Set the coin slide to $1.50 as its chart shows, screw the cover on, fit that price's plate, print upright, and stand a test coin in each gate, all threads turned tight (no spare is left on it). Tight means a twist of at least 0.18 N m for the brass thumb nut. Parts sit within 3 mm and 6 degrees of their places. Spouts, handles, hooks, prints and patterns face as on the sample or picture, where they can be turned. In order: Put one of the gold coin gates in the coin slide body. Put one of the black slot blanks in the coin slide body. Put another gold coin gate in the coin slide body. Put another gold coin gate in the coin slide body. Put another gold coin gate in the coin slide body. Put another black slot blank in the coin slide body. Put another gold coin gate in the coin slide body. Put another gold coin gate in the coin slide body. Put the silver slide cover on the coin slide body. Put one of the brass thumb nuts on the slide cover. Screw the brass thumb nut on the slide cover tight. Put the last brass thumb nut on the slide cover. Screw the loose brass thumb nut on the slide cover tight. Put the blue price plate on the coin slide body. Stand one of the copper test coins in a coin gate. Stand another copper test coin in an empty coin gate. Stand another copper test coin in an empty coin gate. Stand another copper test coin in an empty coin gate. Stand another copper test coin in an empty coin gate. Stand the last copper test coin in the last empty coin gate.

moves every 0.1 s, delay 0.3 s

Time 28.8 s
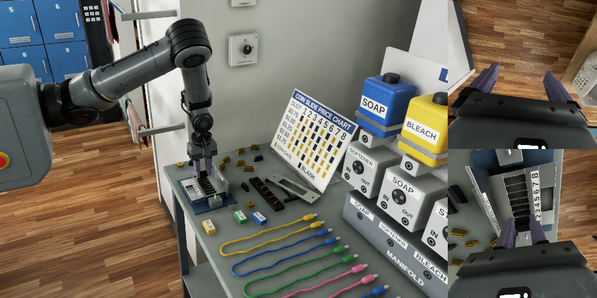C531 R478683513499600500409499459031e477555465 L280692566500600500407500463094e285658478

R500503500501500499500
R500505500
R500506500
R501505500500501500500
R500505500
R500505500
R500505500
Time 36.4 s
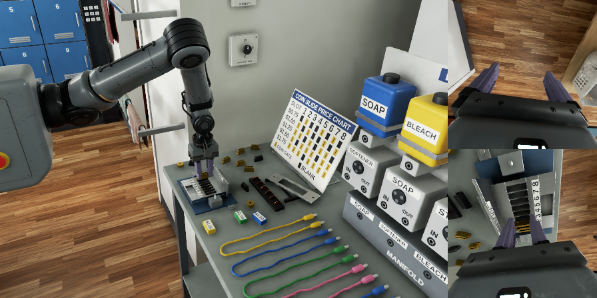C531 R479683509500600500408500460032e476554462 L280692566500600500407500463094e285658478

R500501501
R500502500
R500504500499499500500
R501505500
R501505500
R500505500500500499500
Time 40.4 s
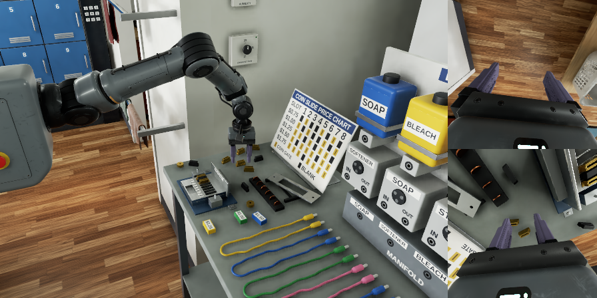C531 R516683534499600499400499499048e481571484 L280692566500600500407500463094e285658478

R502504501
hold
R500500500500500500500
hold
hold
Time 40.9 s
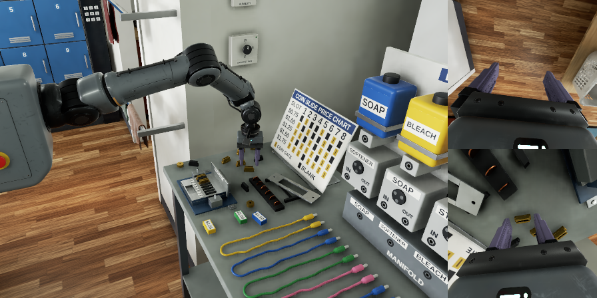C531 R521688537500600500400500503048e482575488 L280692566500600500407500463094e285658478

R500502500
R500505500
R500509500
R500511500
R499511500
R500509500500501500460
R500505500500501500460
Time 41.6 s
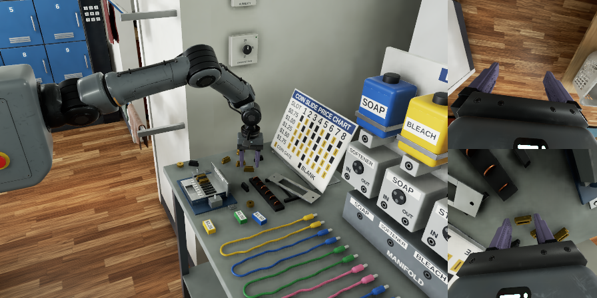C531 R521691537500600500400500503048e482577489 L280692566500600500407500463094e285658478

R500502500500500500460
R500501500
R500501500500500500465
hold
hold
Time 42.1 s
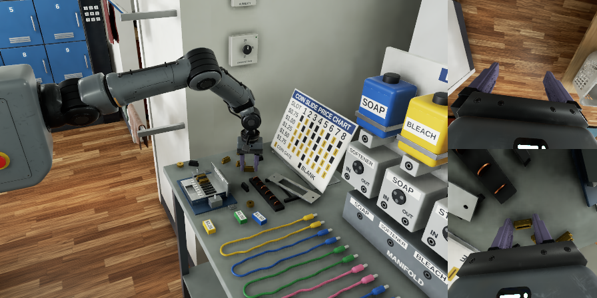C531 R521694537500600500400500504032e482578490 L280692566500600500407500463094e285658478

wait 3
R500497500
R499493499
R497484498500499500500
R494477496500497500500
R486475488500495500500
R476476481500492500500
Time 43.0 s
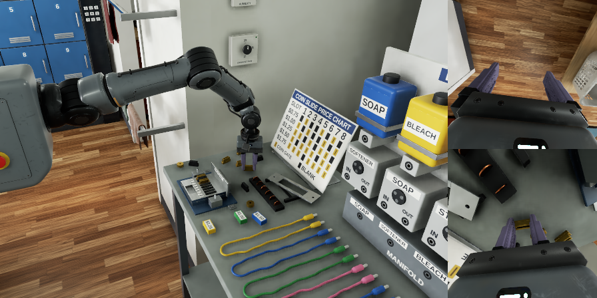C531 R520690537500600500400500503032e482576488 L280692566500600500407500463094e285658478

R469479476500490500500
R466482474500489501500e494475468
R465483473500489501500
R464484473500490500500
R464490473500490500500
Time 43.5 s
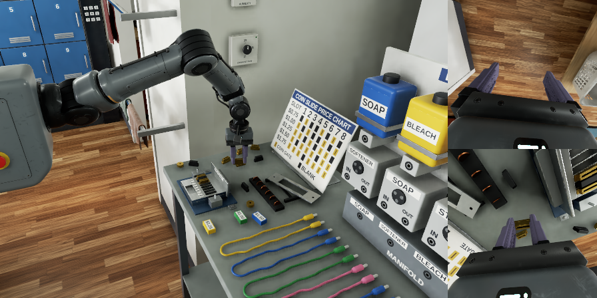C531 R506678526500600500401500487032e479561473 L280692566500600500407500463094e285658478

R464496473500489501500
R467506474499489501500
R472515478499490500500
R479520485500492500500
R487519491500495501500
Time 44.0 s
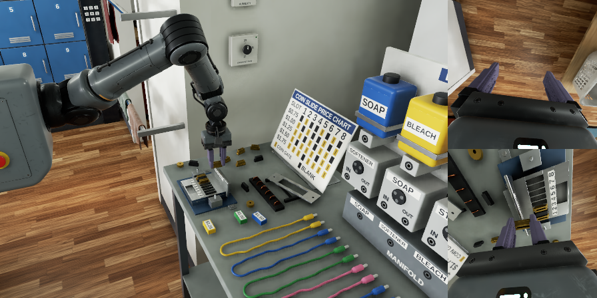C531 R485675510500600500406500465032e474551460 L280692566500600500407500463094e285658478

R495513495
R499506499500499500500
R500502500
hold
hold
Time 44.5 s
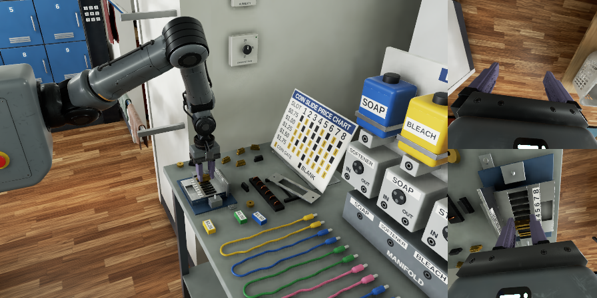C531 R481683506500600500409500459032e475553461 L280692566500600500407500463094e285658478

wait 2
R500502500
R500504500500501500500
R500505500
R501505500
R500505500
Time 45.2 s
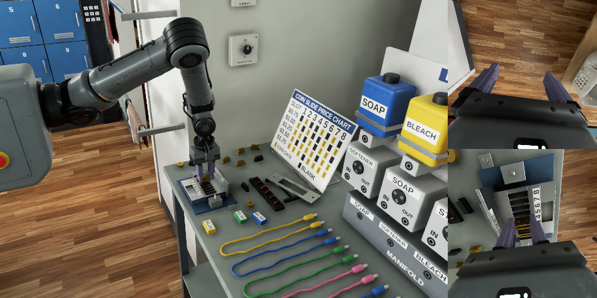C531 R481684506500600500409500459032e476554461 L280692566500600500407500463094e285658478

R500505500
R500505500
R500505500
R500505500
R500505500
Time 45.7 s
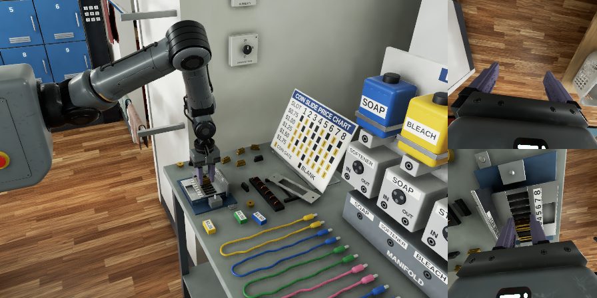C531 R481687506500600500409500460032e477556462 L280692566500600500407500463094e285658478

R500504500
R500503500
hold
hold
R500500500
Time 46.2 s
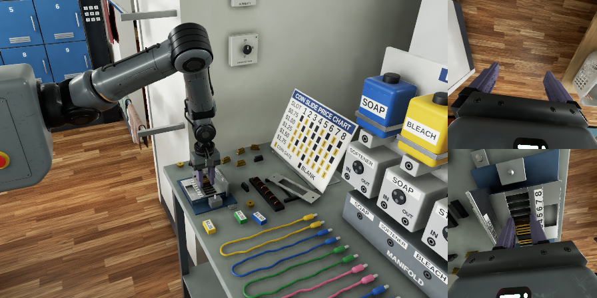C531 R481689506500600500409500460032e478557464 L280692566500600500407500463094e285658478

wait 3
R500500500500500500510
R500500500500500500509
hold
hold
R500499500
R500496500
R501490501
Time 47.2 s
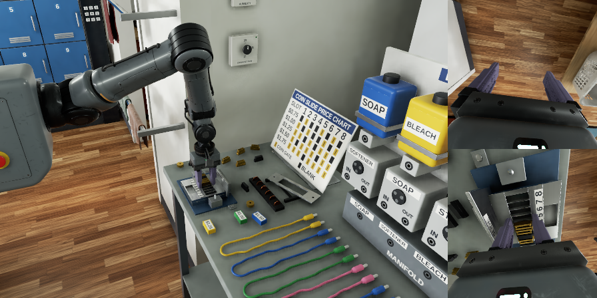C531 R481689506500600500409500460041e478557464 L280692566500600500407500463094e285658478

R502479504500498500500
R504472509500496500507
R507474518500495500500
R511482528500494500500
R514491537500493500500
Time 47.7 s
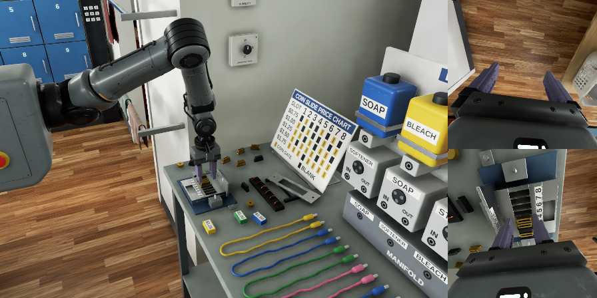C531 R482680508500600500410500457041e475552461 L280692566500600500407500463094e285658478

R517497542500493500500
R517501543500493500500
R517504543500493500500
R517509542500492500500
R517514541501493500500
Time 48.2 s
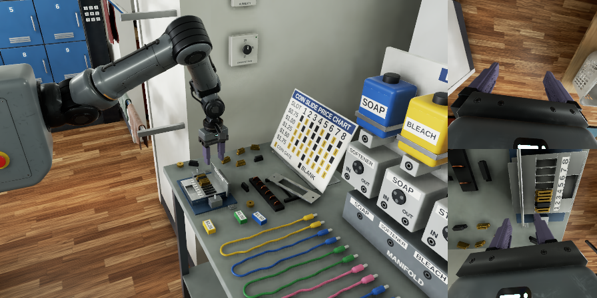C531 R489675528500600500416500446048e477556473 L280692566500600500407500463094e285658478

R515518539501493500500
R513519534500494499500
R510518525500496499500
R507515515500497499500
R504509506
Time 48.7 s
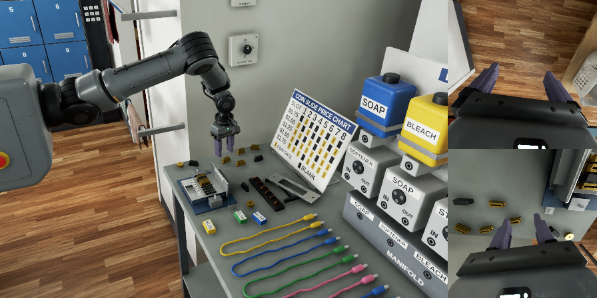C531 R498683550499600500424499435048e479570491 L280692566500600500407500463094e285658478

R501504502
R500501500501500500500
hold
R500499500
hold
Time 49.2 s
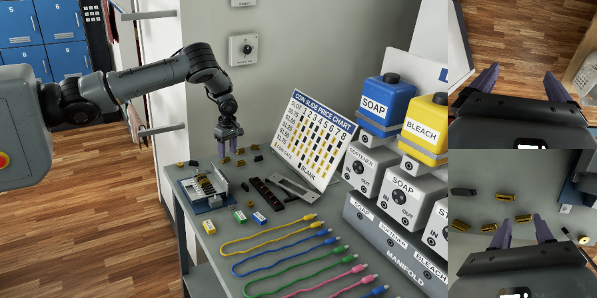C531 R500688554500600500426500433048e480576495 L280692566500600500407500463094e285658478

hold
R500502500
R500506500500501500500
R500510500499502500500
R499511500
R499511500500501500500
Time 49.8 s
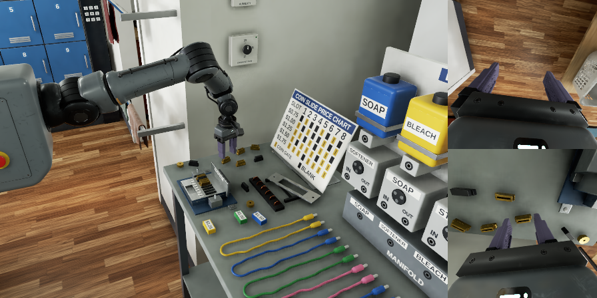C531 R500688555500600500426500433048e480576495 L280692566500600500407500463094e285658478

R500509499500501500460
R500505500500500500460
R500502500500500500460
R500501500500500500460
R500500500500500500468
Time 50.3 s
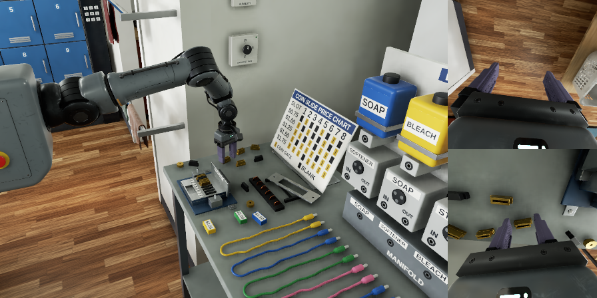C531 R499694554500600500424500435048e480579497 L280692566500600500407500463094e285658478

hold
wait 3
R500497500
R500492499
R499484495
R497477490500502500500
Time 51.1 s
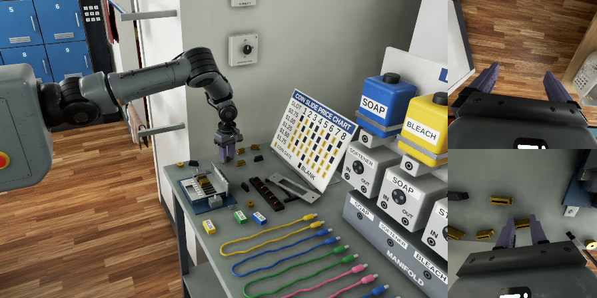C531 R499694554500600500424500435032e480579497 L280692566500600500407500463094e285658478

R493475479500504500500
R489475469500505500500
R487477462500506500500
R486479459500507500500
R485483458500507501500
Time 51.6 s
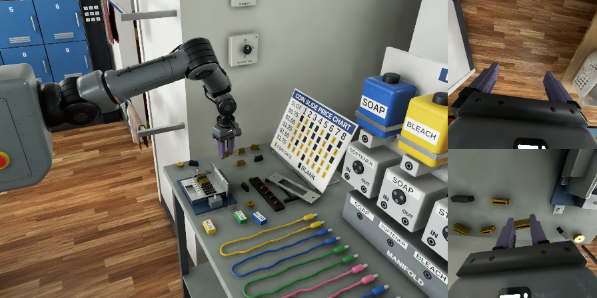C531 R497683547500600500422500438032e479566488 L280692566500600500407500463094e285658478

R485488457500507501500
R485495456500507500500
R485500456499507500500e493489468
R485507458499506501500e495494473
R487513462500506501500
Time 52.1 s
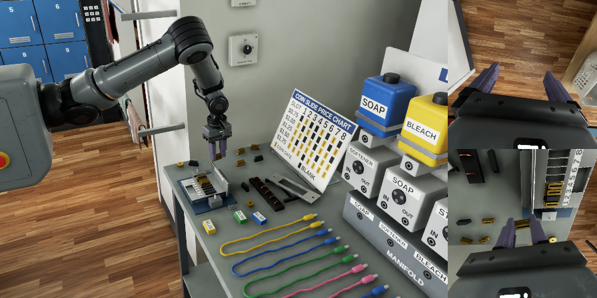C531 R489674524501600501414501449032e475552468 L280692566500600500407500463094e285658478

R490517472500505500500
R494518482500503500500
R497512492
R499505498
hold
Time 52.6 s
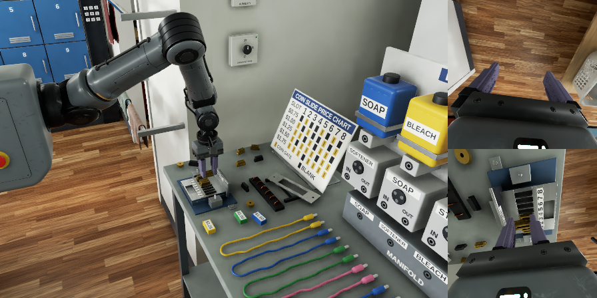C531 R482680504500600500409500458032e474552459 L280692566500600500407500463094e285658478

hold
hold
R500501500
R500503500500501500500
R500505500
R501505500
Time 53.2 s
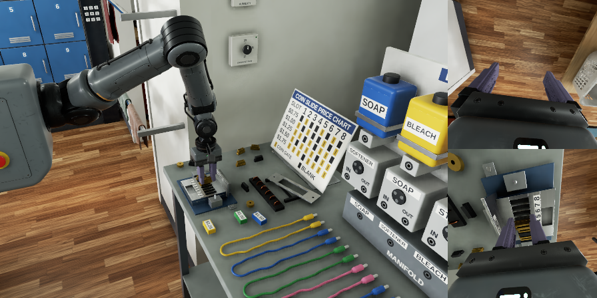C531 R482683503500600500409500459032e475552459 L280692566500600500407500463094e285658478

R501505500
R500505500
R500505500
R500505500
R500505500
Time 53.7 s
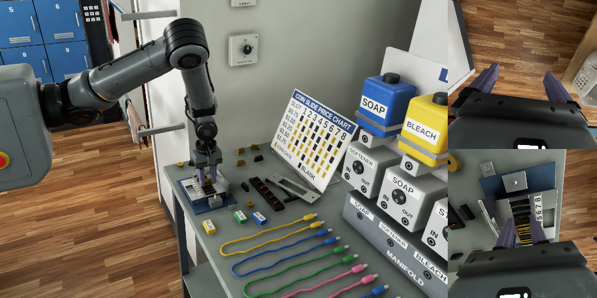C531 R482686503500600500409500460032e476554460 L280692566500600500407500463094e285658478

R500505500
R500504500
R500504500
hold
R500501500
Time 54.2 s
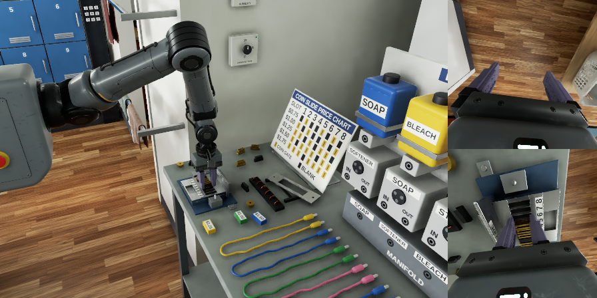C531 R482688503500600500409500460032e477556461 L280692566500600500407500463094e285658478

R500500500
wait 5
R500500500500500500510
R500500500500500500509
hold
hold
hold
hold
R500498500
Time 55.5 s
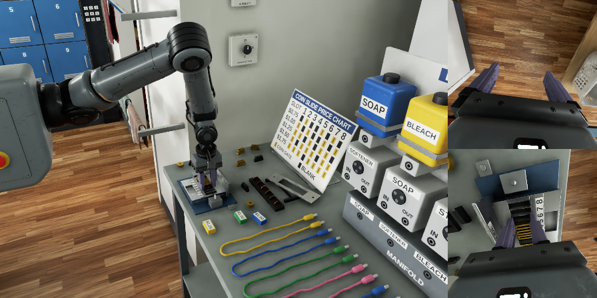C531 R482689503500600500409500460042e477557462 L280692566500600500407500463094e285658478

R500495500
R498491504500502500500
R496486511500506500500
R492485521499510500500
R488489532499514500500
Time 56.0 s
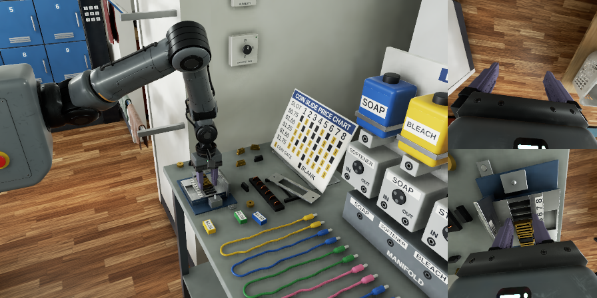C531 R482687504500600500408500461041e476555461 L280692566500600500407500463094e285658478

R485494540500517500500
R485497542500517500500
R484499543500517500500
R484502542500518500500
R485505541500518500500
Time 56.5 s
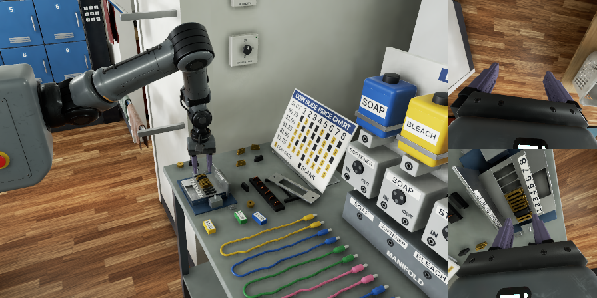C531 R475681522500600499401500487041e479559469 L280692566500600500407500463094e285658478

R486508540500517500500
R487510535500515499500
R490511525500511499500
R494510515501506500500
R498507506501503500500
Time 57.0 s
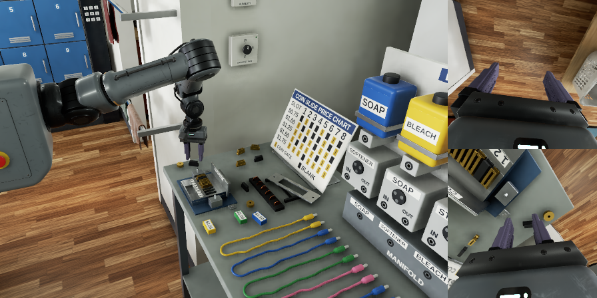C531 R467685544500600499402500519041e482573485 L280692566500600500407500463094e285658478

R500503501500501500500
R501501500
hold
hold
R500501499500499500500
